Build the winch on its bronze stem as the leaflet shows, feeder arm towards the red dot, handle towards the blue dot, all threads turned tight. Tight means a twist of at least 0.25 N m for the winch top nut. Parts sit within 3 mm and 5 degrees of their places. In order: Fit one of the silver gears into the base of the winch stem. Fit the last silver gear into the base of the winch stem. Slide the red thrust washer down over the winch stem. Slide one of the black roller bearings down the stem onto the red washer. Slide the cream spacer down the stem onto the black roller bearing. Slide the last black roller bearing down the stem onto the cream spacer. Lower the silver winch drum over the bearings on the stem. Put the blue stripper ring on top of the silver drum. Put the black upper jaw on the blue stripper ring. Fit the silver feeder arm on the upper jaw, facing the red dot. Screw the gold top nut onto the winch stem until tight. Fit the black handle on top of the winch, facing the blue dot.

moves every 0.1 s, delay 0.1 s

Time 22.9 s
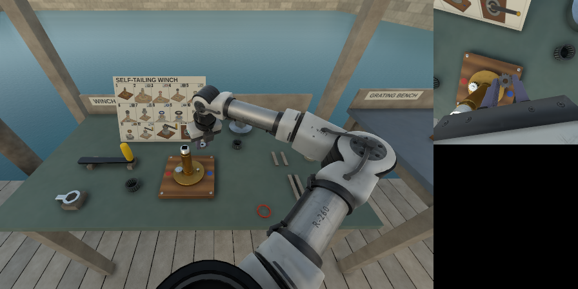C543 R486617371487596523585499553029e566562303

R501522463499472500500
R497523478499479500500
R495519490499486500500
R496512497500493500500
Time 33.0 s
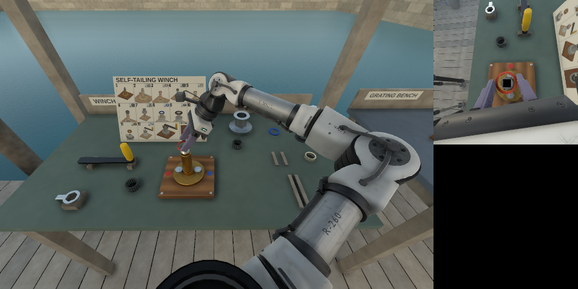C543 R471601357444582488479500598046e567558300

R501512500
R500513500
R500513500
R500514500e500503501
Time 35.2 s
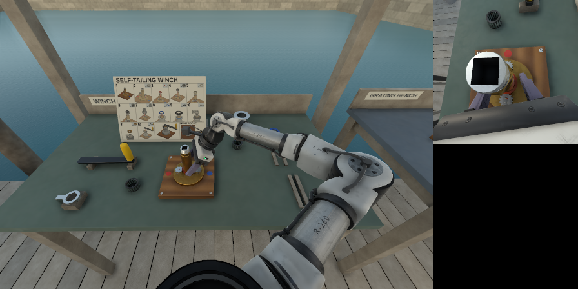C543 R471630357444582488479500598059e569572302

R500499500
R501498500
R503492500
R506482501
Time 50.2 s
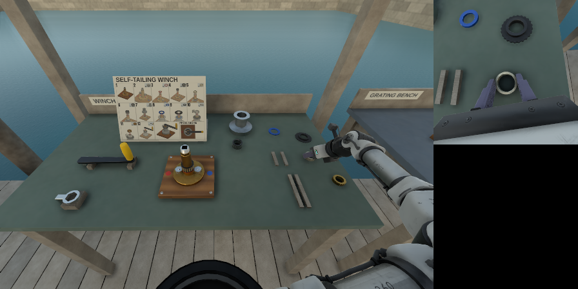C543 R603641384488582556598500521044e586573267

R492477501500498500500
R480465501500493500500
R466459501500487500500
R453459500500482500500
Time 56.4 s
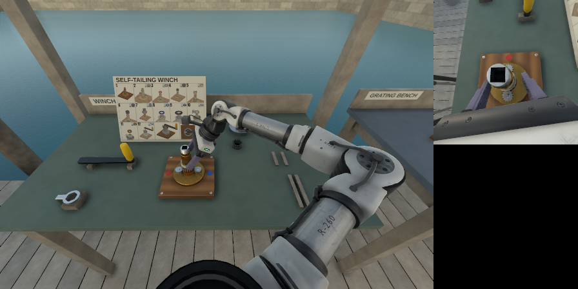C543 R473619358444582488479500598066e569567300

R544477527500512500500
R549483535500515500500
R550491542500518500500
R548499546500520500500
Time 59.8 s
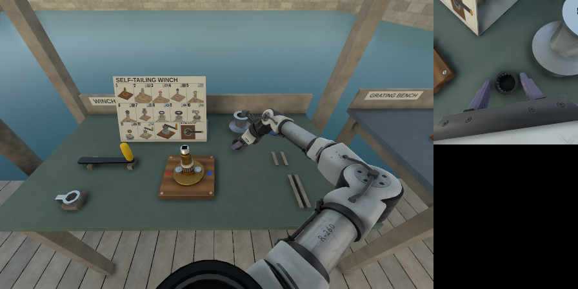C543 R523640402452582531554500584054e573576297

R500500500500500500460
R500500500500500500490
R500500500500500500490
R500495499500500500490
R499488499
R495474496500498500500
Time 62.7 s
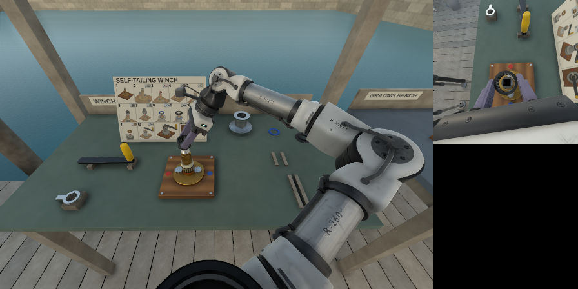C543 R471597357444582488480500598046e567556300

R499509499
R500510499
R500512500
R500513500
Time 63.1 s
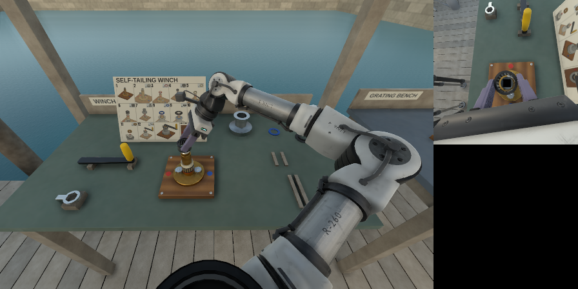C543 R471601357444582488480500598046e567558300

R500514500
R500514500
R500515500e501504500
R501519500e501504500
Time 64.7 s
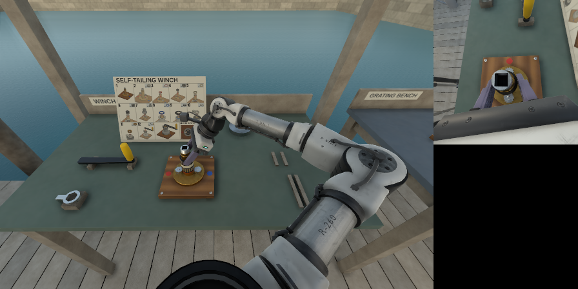C543 R471617357443581488480500598046e569566301

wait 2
R500501500500500499540
R500500500500500499540
R500500500500500499540
R500500500500500499540
R500500500500500499540
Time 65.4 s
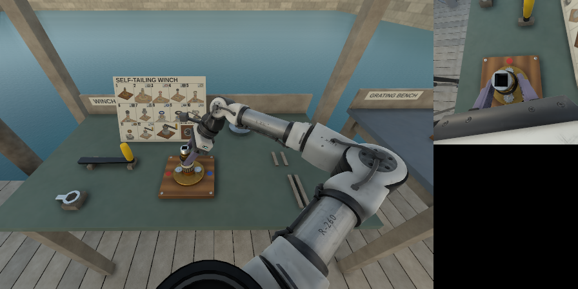C543 R471617357443582488480500598056e569565300

R501500500500500499530
hold
R501499501
R505494502
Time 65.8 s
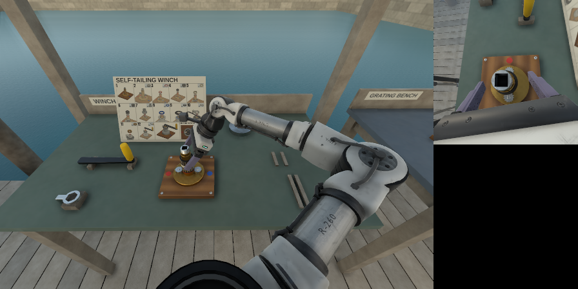C543 R471617357444582488480500598099e569565301

R511489505
R523481513500504500500
R532476523500509501500
R539475534500515500500
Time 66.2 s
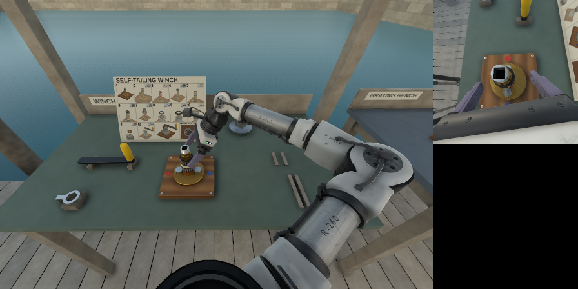C543 R476613359444582489481500598100e570563299

R541478543500519500500e502487492
R540482549500521500500e498487498
R539486553500522500500
R537491555500523500500
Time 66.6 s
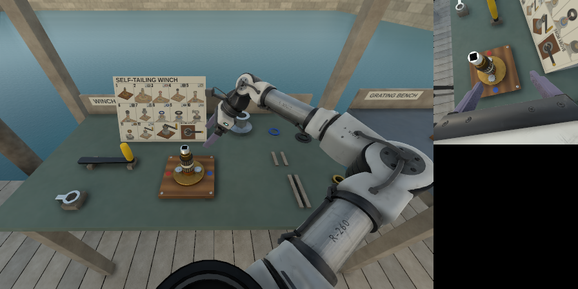C543 R492603376443582503506500600100e571559296

R536494557500523500500
R536497558500524500500
R535499559500524500500
R535503559501525499500
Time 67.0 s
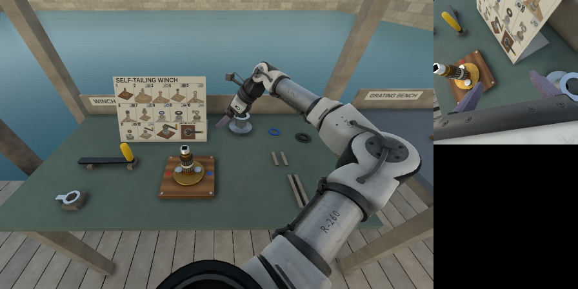C543 R507600399446582521537501593100e567558301

R534507559501526499500
R534512559500528499500
R532517556500528500500
R526524546501527500500
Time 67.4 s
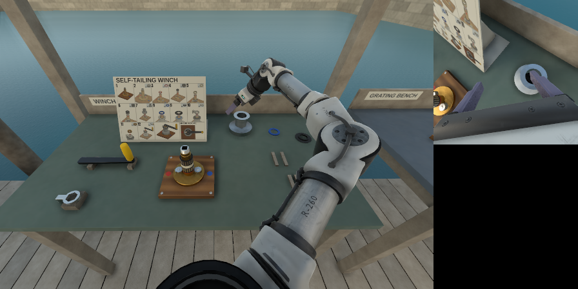C543 R521602422458582538567501574100e558559310

R519528534501523499500
R510525519501517499500
R504519509500510500500
R501510502500505500500
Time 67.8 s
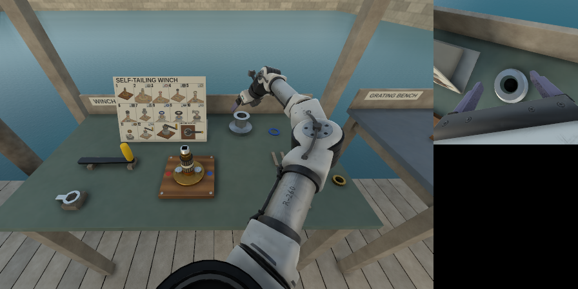C543 R530612437472582550587500549100e551563317

hold
hold
hold
hold
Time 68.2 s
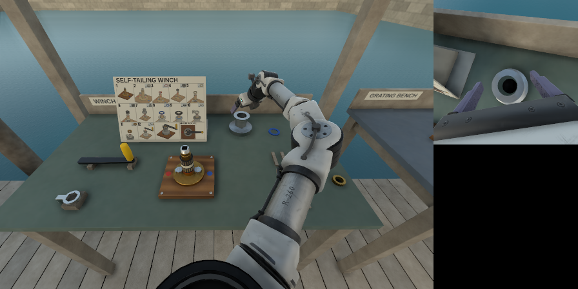C543 R530614437474582551589500545100e551563317

R499507499
R499514497
R500519497
R500519498
R500517499
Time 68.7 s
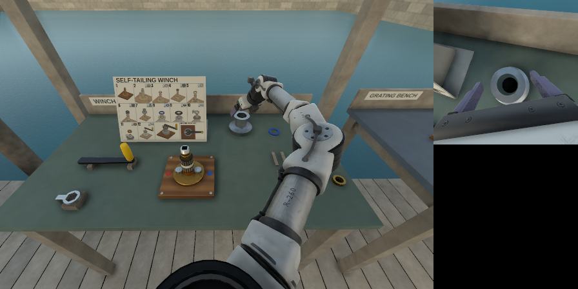C543 R530618436474582551589500545100e553565316

R500512499
R500506500
hold
hold
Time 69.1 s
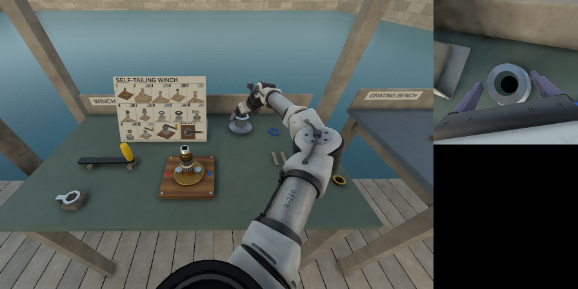C543 R530624436474582551589500545100e553567316

hold
R500500500500500500460
R500500500500500500460
R500500500500500500460
hold
R500500500500500500460
R500500500500500500460
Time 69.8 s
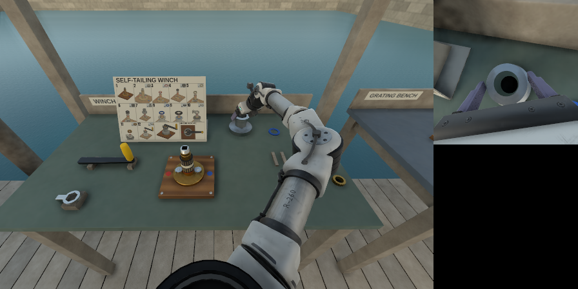C543 R530624436474582551589500545089e553567317

R500500500500500500490
R500500500500500500490
R501496498500500500490
R501489495e503489495
R499476488500498500500
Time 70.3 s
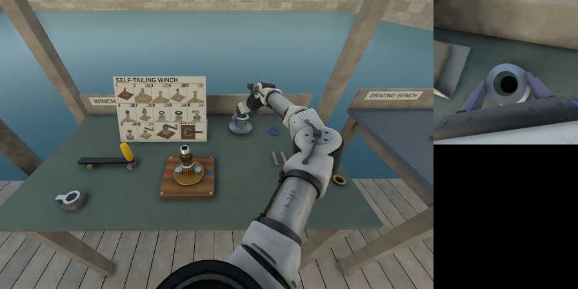C543 R530624435474582551589500545080e553567316

R495461478501495500500
R488452467501490500500
R480452459501486500500
R471455454500484500500
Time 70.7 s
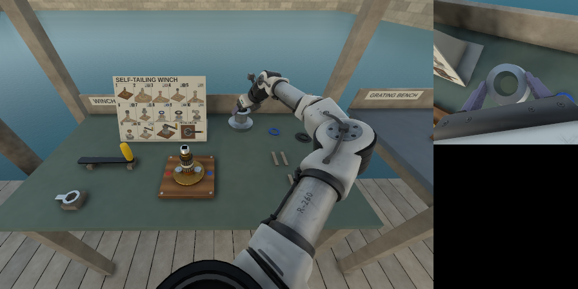C543 R527608426470582549585500553080e558557309

R465460452500483500500
R461465450500483500500e515486474
R459469449500482500500e514494478
R458471449500482501500e512498482
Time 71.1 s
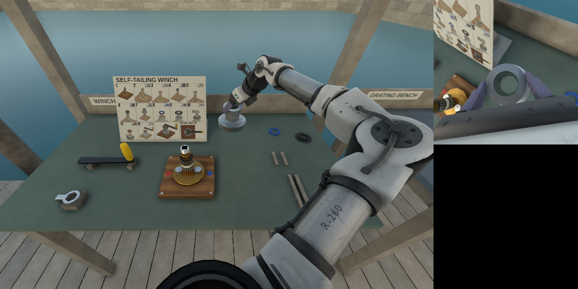C543 R513594406460582540570500571080e565548298

R457473449500481501500e511505487
R455475449500481500500e508504491
R454477449500481500500e505500493
R454480448500480501500e502497495
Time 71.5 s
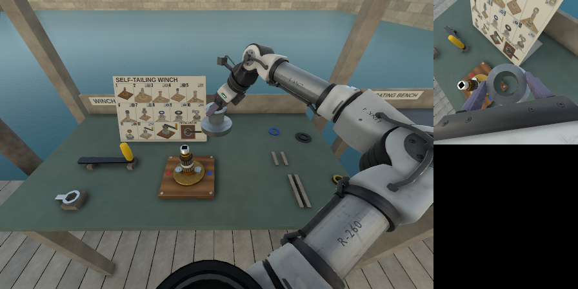C543 R495584385451582528550500587080e569548292

R454483447500478501500
R457489451500478501500
R462495458500478501500
R473502469500481501500
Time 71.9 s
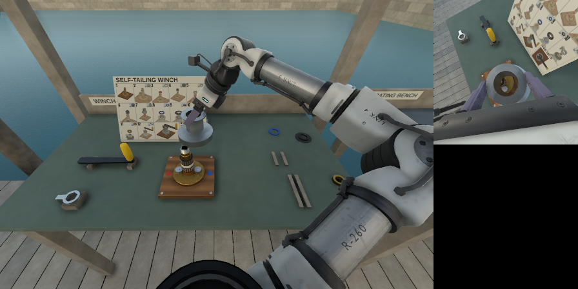C543 R478578365444582513523500597080e570548291

R484506481500486500500
R493506491500492500500
hold
R500499500500499501500
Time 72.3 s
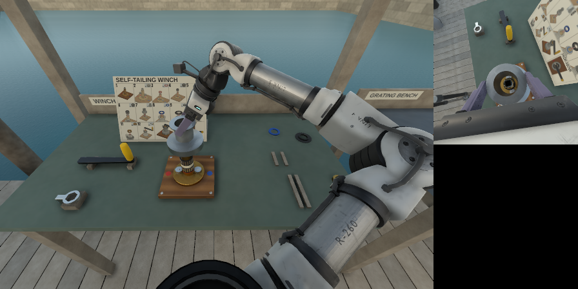C543 R472581358443582503506500600080e569551295

R500498500
hold
R499500499
R496503497
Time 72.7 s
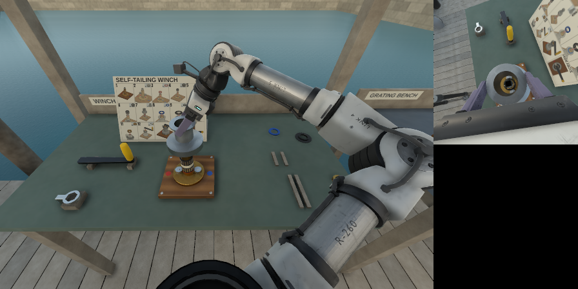C543 R472581358443582503505500600080e569552295

R495510497
R497517498
R500523499
R501527500
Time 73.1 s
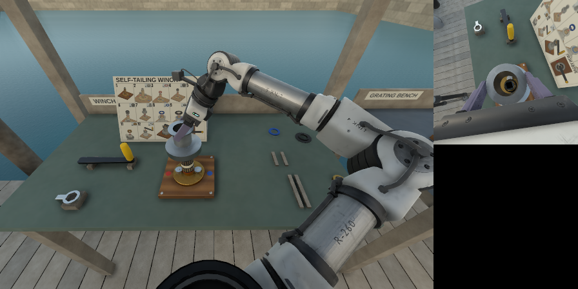C543 R470586357443582503505500600080e569553295

R500527500
R501525500
R501520499e502505499
R501515500
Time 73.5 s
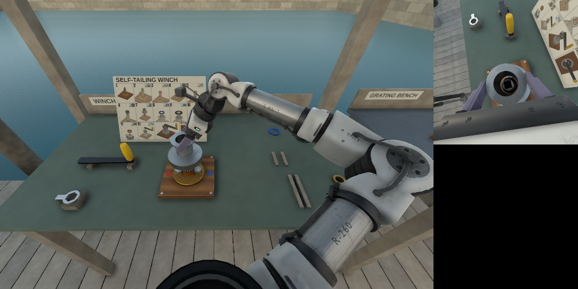C543 R470597357443582503505500600080e571559296

R500511500
R500510500
R500512499
R501516500
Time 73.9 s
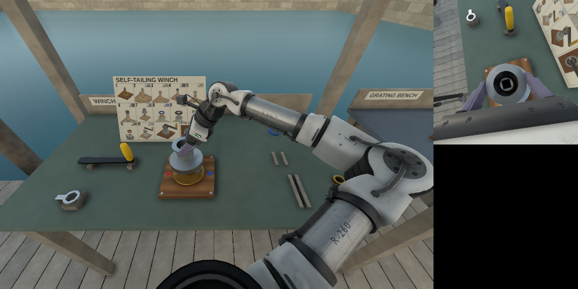C543 R470603357443582503505500600080e571560296

R501517500
R501515500
R500512500
R500510500
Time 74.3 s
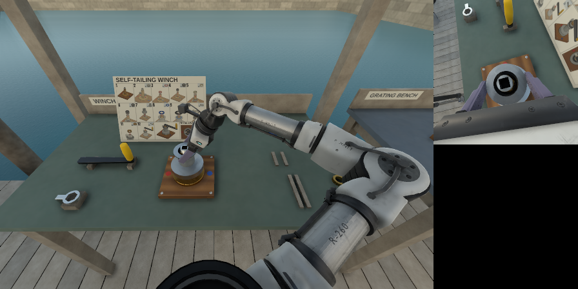C543 R470610357443582503505500600080e572563296

R500510500
R500509500
R500509500
R500509500
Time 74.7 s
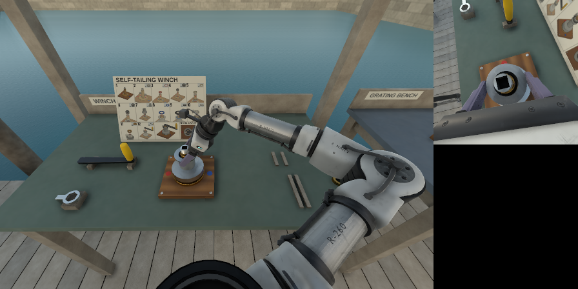C543 R470614357443582503505501600080e572565296

R500507500
hold
hold
R500501500501500500514
R500500500
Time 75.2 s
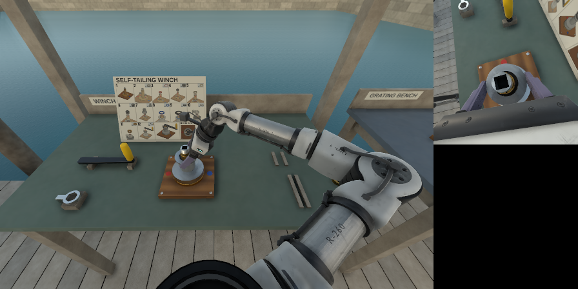C543 R470616357442582502505501600080e572567296

hold
hold
hold
hold
R500499500
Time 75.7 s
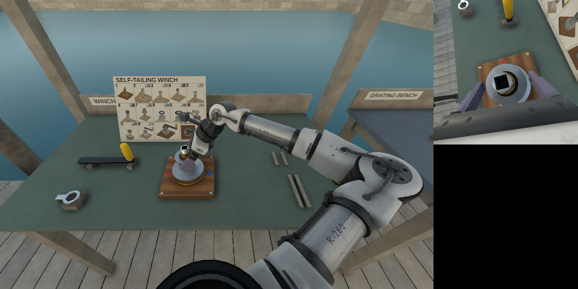C543 R470616357442582503505500600094e572567296

R501498500
R505493500
R510485500
R519472500
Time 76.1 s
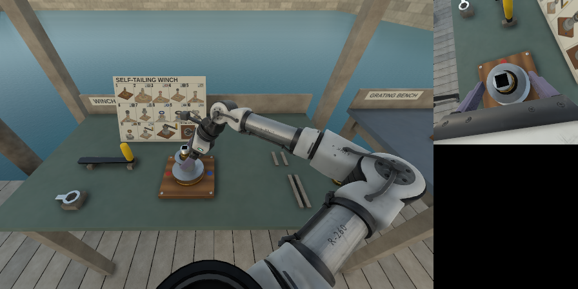C543 R472614357442582503505500600094e573566296

R529463501500501500500
R543468514500510500500
R552480528499518500500
R556493539499523500500
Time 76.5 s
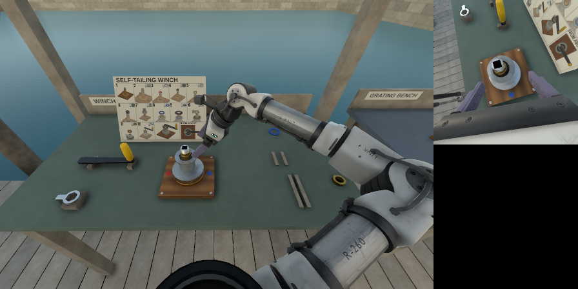C543 R485602361443582508514500599094e576563289

R556501543500524500500e505493486
R556507544500524500500
R556509545500524500500
R555511545500524499500
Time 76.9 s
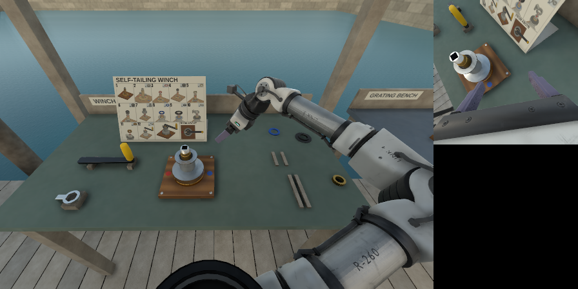C543 R508602378448582526545501589094e579560282

R554512545500523499500
R554514545501523499500
R554516545501523500500
R554518545500524500500
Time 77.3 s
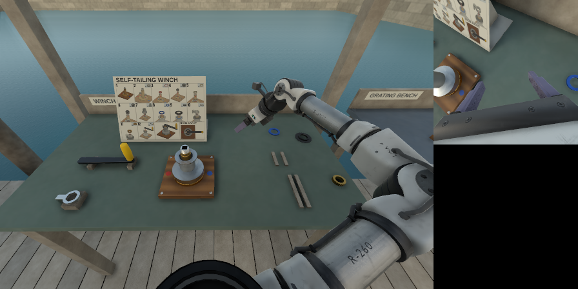C543 R531608396460582541572500570094e578561284

R554519545500524500500
R553521544500524499500
R552523544501525499500
R551527542501526499500
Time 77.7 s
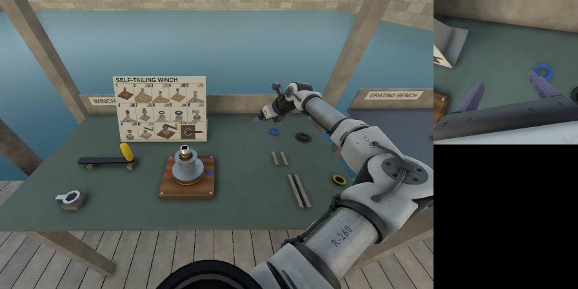C543 R553615414475582551590501543094e574564292

R548531540500527500500
R540533533500525500500
R529533524500523499500
R517527514500517499500
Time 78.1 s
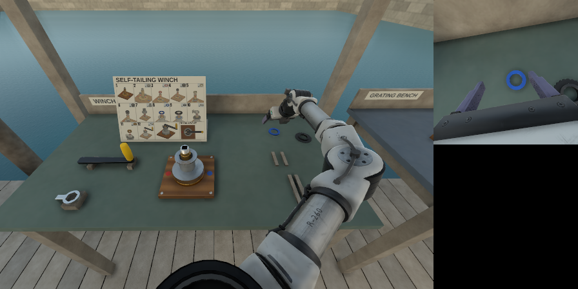C543 R571627428494582557600501509094e566570304

R507519507501511499500
R502510503
hold
R499500500500500500500
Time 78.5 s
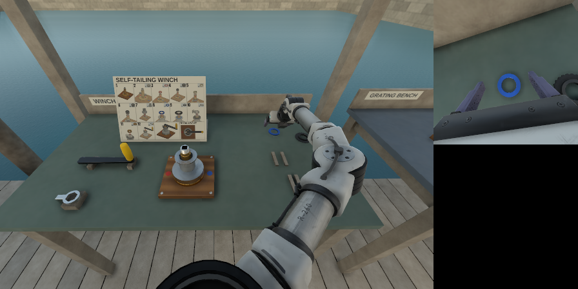C543 R575634431503582558600500495094e563572308

hold
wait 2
R500505499500500500481
R501511498
R501517497
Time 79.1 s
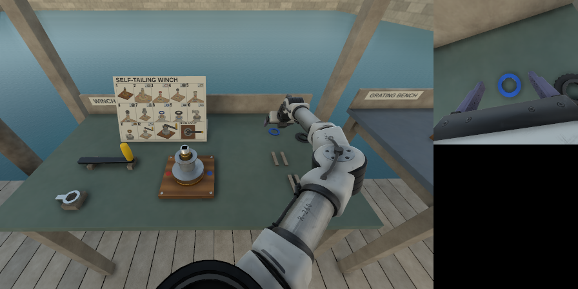C543 R574634431503582558600500495094e563573308

R501517498
R500514499
R501510500
hold
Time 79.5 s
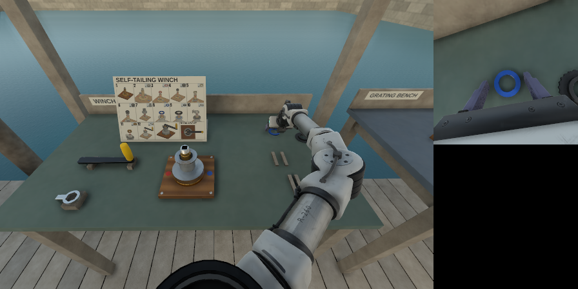C543 R575640430503582558600500495075e564576308

R500502500
hold
hold
R500501500499500500460
R500501500499500500460
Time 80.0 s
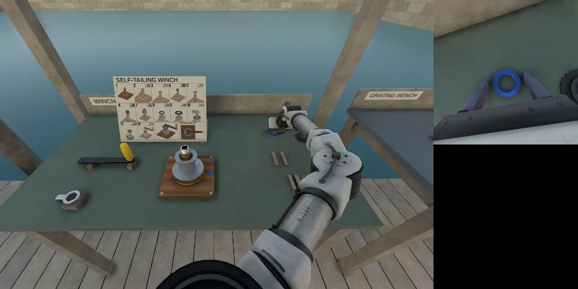C543 R575642430503582558600500495075e564576308

R500501500500500501460
R500501500500500501460
R500501500500500500490
R500501500500500500490
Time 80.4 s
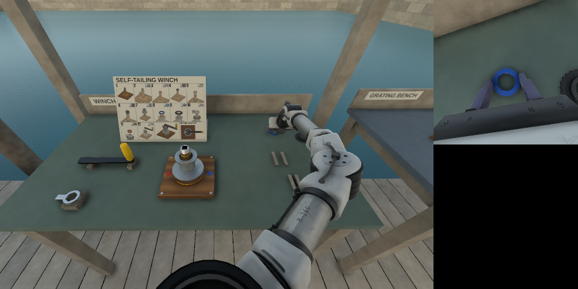C543 R575642430503582557600500495056e563576308

R499498499500500500490
R499491496
R493478491500498500500
R484464483500493500500
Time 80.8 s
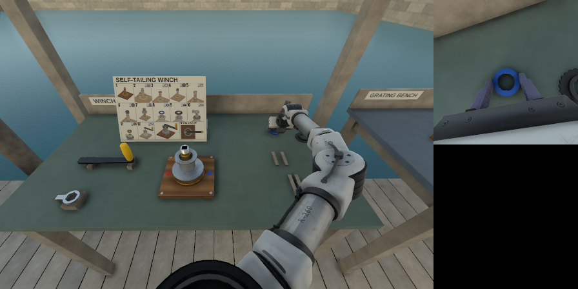C543 R574640429503582557600500495056e564575307

R471457477500487500500
R460456474500481500500
R451460472500478500500
R446465471500477501500
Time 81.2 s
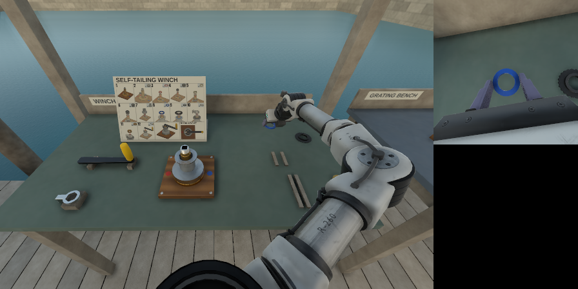C543 R562623420492582557599499515056e570564298

R443469469500477501500
R442472468500477500500e506486484
R441475467499477500500e504487486
R441478466499478500500
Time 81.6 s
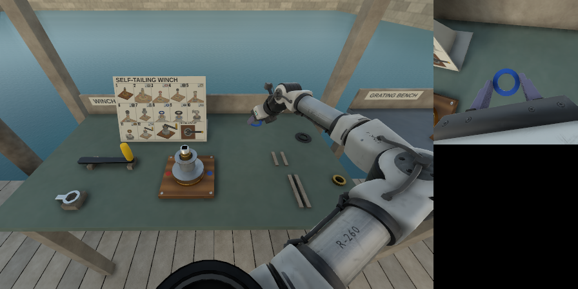C543 R539611407475582552590499544056e574557290

R441480464500478501500
R441481463500478501500
R441483462500477501500
R442484461499477500500
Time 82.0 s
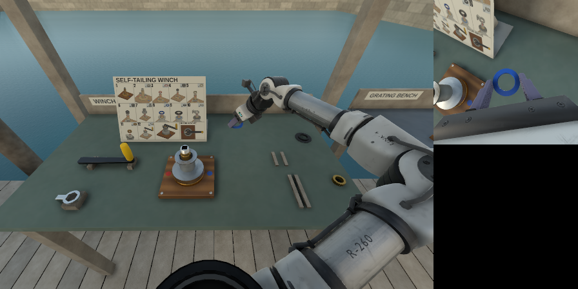C543 R516603393461582542573499569056e575554286

R443486459500478500500
R443487458500477501500
R443490457500476501500
R444493456499475501500
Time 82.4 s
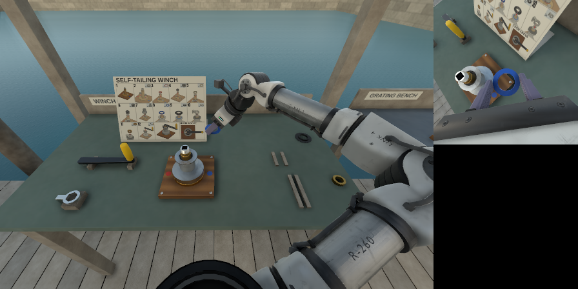C543 R493598376450582528548499588056e575554286

R450498458499475500500
R459502463500476500500
R471506474500480500500
R484507485500486501500
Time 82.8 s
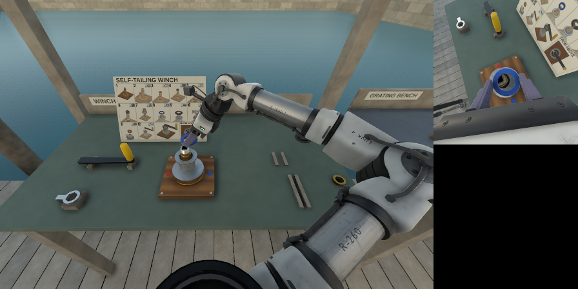C543 R474597360444582509516499599056e573556292

R494506494499492501500
R499503498500496500500
R500501500
R500500500500500500500
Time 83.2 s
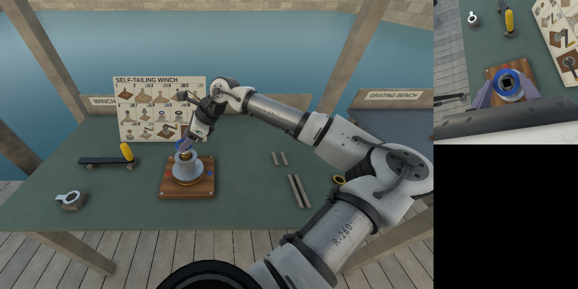C543 R471599357443582503505500600056e571560295

hold
R500502500
R501504500
R501507500e501499498
R501508500
